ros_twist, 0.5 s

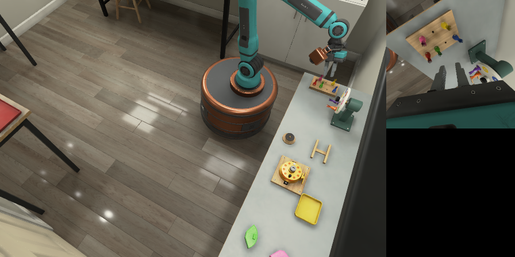R 510 -185 929, 23 -40 -89, 92 -23 33, 24. Base. Camera 330 -1342 1952, -26 46 -85, 89 45 -3

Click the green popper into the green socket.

twist: {linear: {x: -0.006, y: 0.032, z: -0.066}, angular: {x: -0.56, y: 0.52, z: 0.35}}
gripper: {position: 0.024}
cmd_vel: {linear: {x: 0.000, y: 0.000}, angular: {z: 0.000}}
